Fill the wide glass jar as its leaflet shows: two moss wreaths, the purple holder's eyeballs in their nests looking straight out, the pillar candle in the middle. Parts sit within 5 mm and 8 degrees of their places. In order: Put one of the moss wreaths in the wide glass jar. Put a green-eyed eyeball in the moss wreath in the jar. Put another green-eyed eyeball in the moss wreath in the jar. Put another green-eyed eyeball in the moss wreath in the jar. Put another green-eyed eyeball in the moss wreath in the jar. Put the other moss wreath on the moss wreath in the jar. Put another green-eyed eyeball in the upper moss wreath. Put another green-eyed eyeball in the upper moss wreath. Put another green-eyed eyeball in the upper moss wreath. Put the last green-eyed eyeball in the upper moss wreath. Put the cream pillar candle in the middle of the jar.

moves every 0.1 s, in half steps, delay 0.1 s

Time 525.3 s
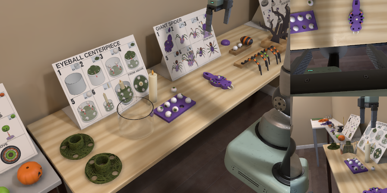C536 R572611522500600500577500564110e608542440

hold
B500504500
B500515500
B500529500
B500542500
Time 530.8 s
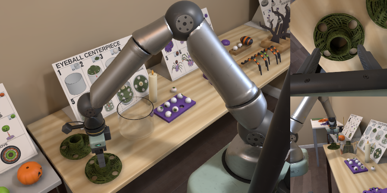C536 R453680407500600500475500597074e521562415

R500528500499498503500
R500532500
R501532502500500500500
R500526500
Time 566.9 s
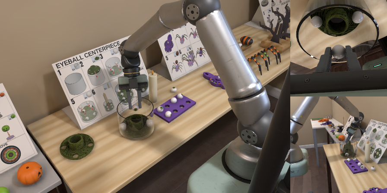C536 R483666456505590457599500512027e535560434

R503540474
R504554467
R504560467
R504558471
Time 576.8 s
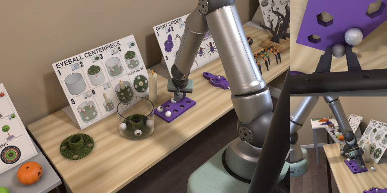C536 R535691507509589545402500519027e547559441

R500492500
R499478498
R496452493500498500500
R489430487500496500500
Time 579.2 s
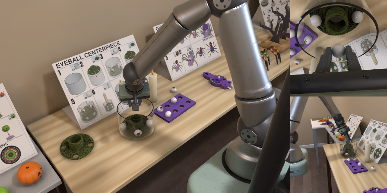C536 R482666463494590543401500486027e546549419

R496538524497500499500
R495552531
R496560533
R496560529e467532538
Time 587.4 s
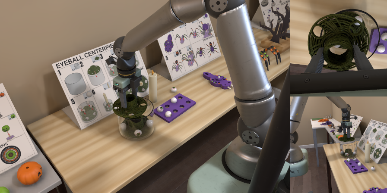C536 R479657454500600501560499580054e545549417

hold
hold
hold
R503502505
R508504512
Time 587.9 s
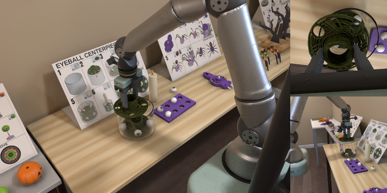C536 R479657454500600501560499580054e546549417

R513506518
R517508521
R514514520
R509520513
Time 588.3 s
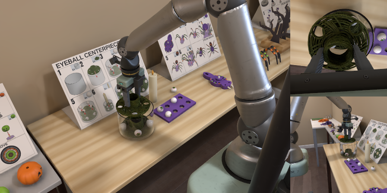C536 R481658458500600501560499580054e546549419

R503526505
R501532502
R502544499
R499554498
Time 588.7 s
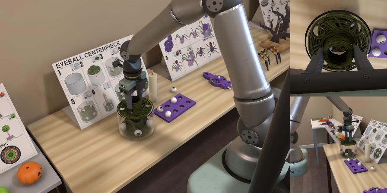C536 R483664460500600501560499580054e544551421

R499550498e481516525
R500540500
R501524502
R500512500500500500511
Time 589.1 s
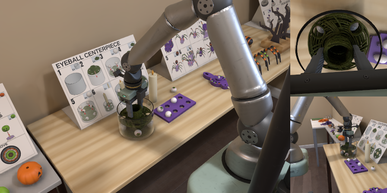C536 R483674459500600501560499580054e540554426

hold
hold
hold
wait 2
R500490500
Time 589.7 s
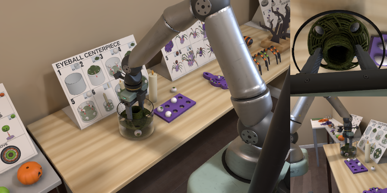C536 R483676459500600501560499580065e539555426

R501474502
R506450504499498498500
R517430507498496496470
R539424516495494494500
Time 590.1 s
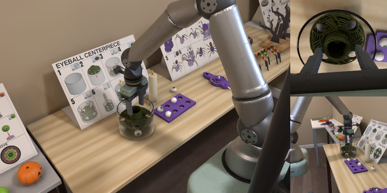C536 R484668460501600500559499581065e542553424

R561434528493492490500
R581468538494492487500
R592506542494492487500
R588544539492490488500
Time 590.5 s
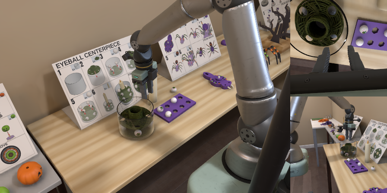C536 R498658467508600497554498584035e551548421

R578572536491490487500
R560592526491490487500
R543594519493492490500
R526576512495494494500
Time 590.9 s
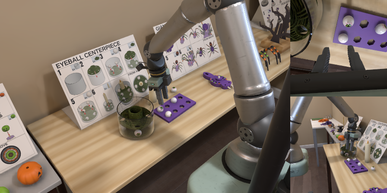C536 R514674474518598491548500588035e549553431

R514550506497496495500
R505524502
hold
hold
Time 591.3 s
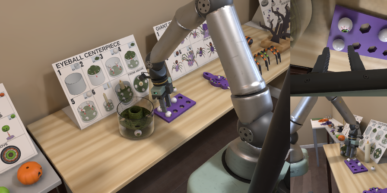C536 R516683475521597489546500589035e545558438

hold
R502504499
R502512499
R504520498499498498500
R505524497
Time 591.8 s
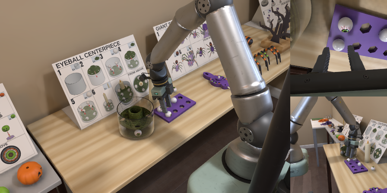C536 R517685475521597489546500589035e545558439

R505524497500500500500
R505522497
R504516498
R502508499
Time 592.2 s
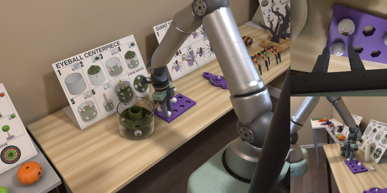C536 R518690474522597489545500589035e543561441

R500504500
hold
hold
R500500500500500500465
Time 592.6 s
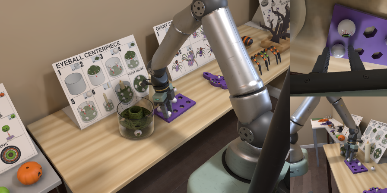C536 R518691474522597489545500589035e542561442

hold
hold
hold
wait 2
R499490498
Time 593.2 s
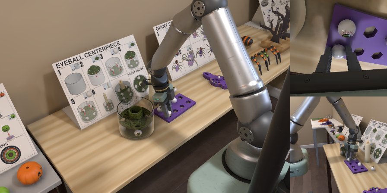C536 R518691474522597489545500589027e542561442

R499476498
R504450489500504500500
R508428476500512500500
R506414453501526502500
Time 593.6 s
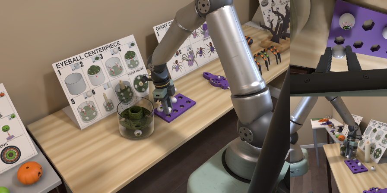C536 R518683473521597489547500588027e545558438

R495410436502544504500
R473420426501558502500
R449434427501566502500
R417456440498570501500
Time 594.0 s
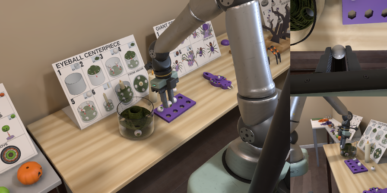C536 R515665459514598485575499566027e554548422

R398474456496568500500
R388494481495560498500
R394506501496550500500
R417512512498532501500
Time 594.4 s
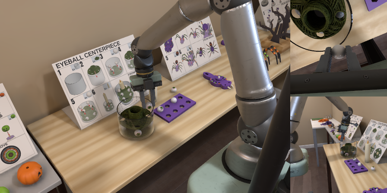C536 R493660451506597478597499524027e549548419

R446510513498514501500
R475506508
R493504504501502502500
hold
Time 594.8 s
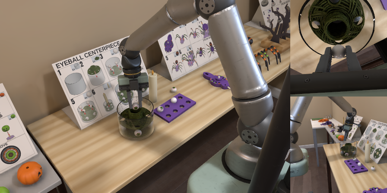C536 R483662453503597476599500514027e542553424

hold
R502508495
R503516488
R503530479
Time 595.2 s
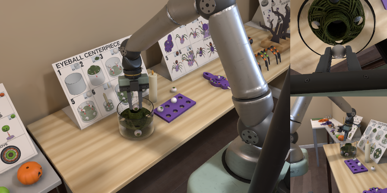C536 R484663452503597476599500513027e542553424

R503540474
R502544477
R502542481
R501536488
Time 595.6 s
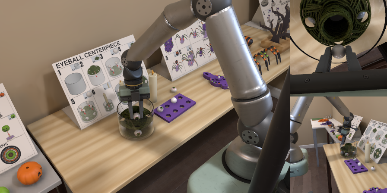C536 R484672447503597476599500513027e539554424

R500528496
R502522499
R500514500
R500508500
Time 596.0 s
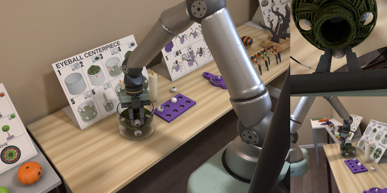C536 R484678446503597476599500513027e537556426

hold
hold
hold
hold
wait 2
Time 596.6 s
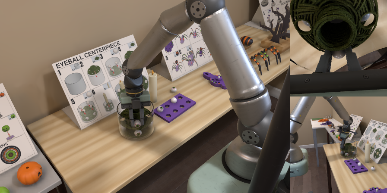C536 R484678446503597476599500513027e536556427

R500498500500500500510
R500498500500498500508
R500500500
hold
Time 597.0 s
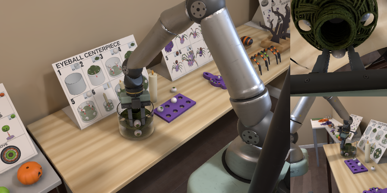C536 R484678446503597476599500514035e536556427

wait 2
R498494501
R499486503
R500466509
R501446515
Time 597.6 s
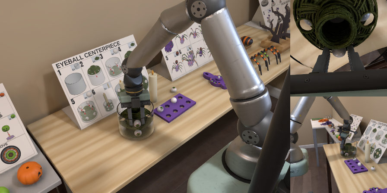C536 R484677446503597476599500514035e537556426

R509426527503492501500
R518414542506480504500
R538426559508470507500
R552450575509462509500
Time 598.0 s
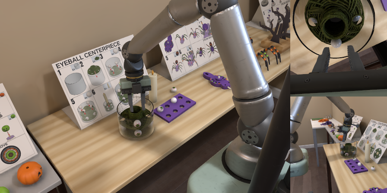C536 R486661452503598479598501521035e544551422

R564488585511458508500
R564522585512456507500
R558556578514456506500
R550580567513458505500
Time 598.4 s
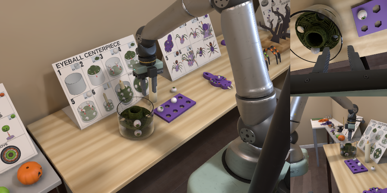C536 R499657470502599488587505550035e551549424

R541592551513458505500
R529594537512462503500
R518576523510472502500
R508550512505480502500
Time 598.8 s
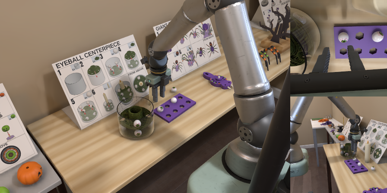C536 R508676482501600497567502574035e549554434

R504524505503490501500
hold
hold
hold
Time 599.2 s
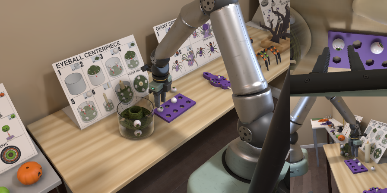C536 R509683484500600500560500580035e548557438

R500506500
R498514501
R498520501
R500524500
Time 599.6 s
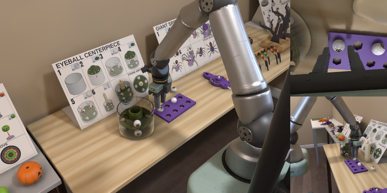C536 R509685484500600500560500580035e547557439

R500526500
R500524500
R500516500
R500510500
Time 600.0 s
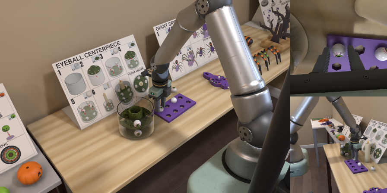C536 R509690484500600500560500580035e545560441

R500504500
hold
R500500500500500500465
R500500500
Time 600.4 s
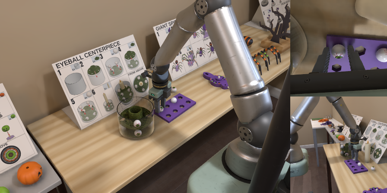C536 R509691484500600500560500580035e545560442

hold
hold
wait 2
R500490500
R500480500502502499500
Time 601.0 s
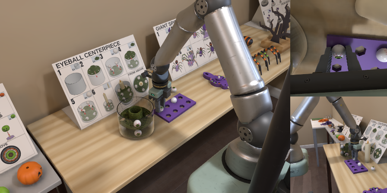C536 R509691484500600500560500580027e545560442

R504466500504510498500
R510458502505522497500
R520460504511542495500
R529470506516560492500
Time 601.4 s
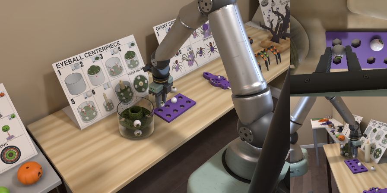C536 R511683484502600503570496572027e546557437

R537480508521568492500
R543488510523572493500
R543492510527574496500
R542498508529574499500
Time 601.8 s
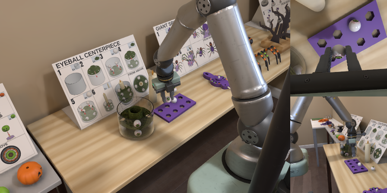C536 R519679486512598516595485526027e543553427

R543502510530572503500
R543504510531570505500e464506468
R540506509532568507500
R537508507530562507500
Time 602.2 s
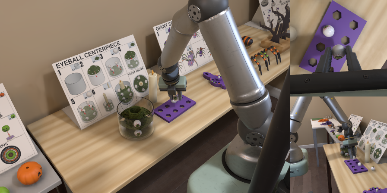C536 R529680488521593529594488469027e536553419

R527508505525546506500
R518508505518530505500
R508504503508516503500
hold
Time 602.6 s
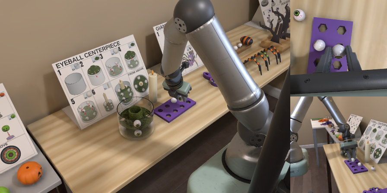C536 R534681489527589536580500441027e526557413

hold
hold
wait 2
R501508502
R502516504
